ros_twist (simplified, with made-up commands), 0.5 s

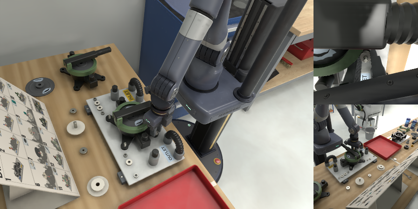R 370 142 25, 0 0 -100, -95 -31 0, 20. Base. Camera 709 546 740, -42 -53 -74, -86 50 13

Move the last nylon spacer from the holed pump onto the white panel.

twist: {linear: {x: 0.001, y: 0.001, z: 0.031}, angular: {x: 0.00, y: 0.00, z: 0.00}}
gripper: {position: 0.014}
cmd_vel: {linear: {x: 0.000, y: 0.000}, angular: {z: 0.000}}
